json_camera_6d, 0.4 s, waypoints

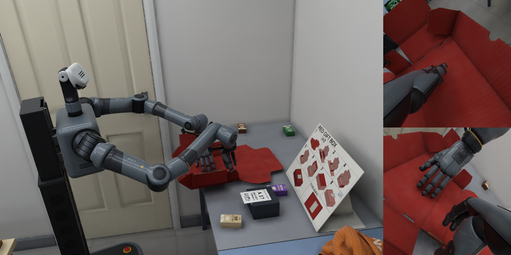R 182 191 1651, 27 92 28, -9 -26 96, 43, tips 17 16 124, 26 76 125, 6 77 125, -15 77 121. L 52 179 1845, 0 70 72, -28 -69 67, 28, tips 58 -103 74, 33 -142 97, 6 -153 102, -22 -144 97. Base. Camera 1770, -8 -90 -43
{"right": {"position": [0.182, 0.191, 1.651], "rotation": [-0.958, 0.288, -0.014, -0.093, -0.261, 0.961], "gripper": 0.043, "thumb": [0.017, 0.016, 0.124], "index": [0.026, 0.076, 0.125], "middle": [0.006, 0.077, 0.125], "ring": [-0.015, 0.077, 0.121]}, "left": {"position": [0.052, 0.179, 1.845], "rotation": [-0.960, 0.198, -0.198, -0.280, -0.690, 0.668], "gripper": 0.028, "thumb": [0.058, -0.103, 0.074], "index": [0.033, -0.142, 0.097], "middle": [0.006, -0.153, 0.102], "ring": [-0.022, -0.144, 0.097]}, "base": [0.000, 0.000, 0.000]}

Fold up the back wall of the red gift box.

{"right": {"position": [0.187, 0.219, 1.666], "rotation": [-0.958, 0.285, -0.016, -0.093, -0.260, 0.961], "gripper": 0.036, "thumb": [0.017, 0.024, 0.123], "index": [0.026, 0.071, 0.125], "middle": [0.006, 0.075, 0.125], "ring": [-0.016, 0.076, 0.121]}, "left": {"position": [0.051, 0.188, 1.854], "rotation": [-0.959, 0.186, -0.213, -0.280, -0.742, 0.610], "gripper": 0.013, "thumb": [0.058, -0.103, 0.074], "index": [0.034, -0.143, 0.096], "middle": [0.006, -0.138, 0.116], "ring": [-0.022, -0.144, 0.098]}, "base": [0.000, 0.000, 0.000]}
